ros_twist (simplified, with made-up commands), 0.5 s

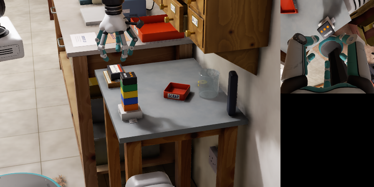R 451 -340 247, 0 -1 -100, -98 19 0, 82, tips 0 -49 147, 46 -15 147, 29 40 147, -29 39 147, -46 -15 146. Base. Camera -78 -1810 872, 35 82 -45, 92 -40 -3

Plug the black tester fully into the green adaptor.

twist: {linear: {x: -0.010, y: 0.010, z: 0.017}, angular: {x: 0.00, y: 0.00, z: 0.00}}
gripper: {position: 0.082}
thumb: {thumb_x: 0.000, thumb_y: 0.000, thumb_z: 0.000}
index: {index_x: 0.000, index_y: 0.000, index_z: 0.000}
middle: {middle_x: 0.000, middle_y: 0.000, middle_z: 0.000}
ring: {ring_x: 0.000, ring_y: 0.000, ring_z: 0.000}
little: {little_x: 0.000, little_y: 0.000, little_z: 0.000}
cmd_vel: {linear: {x: 0.000, y: 0.000}, angular: {z: 0.000}}
